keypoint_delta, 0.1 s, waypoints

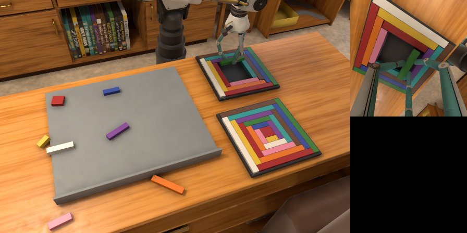R 252 727 888, 8 100 2, -31 1 95, 28, tips 0 -16 200, 20 12 199, -19 12 200. Base. Camera 776, 3 78 63, 100 -4 0

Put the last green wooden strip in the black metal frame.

R500512500496500514504500486t500508498i500494499m500494499 B500500500
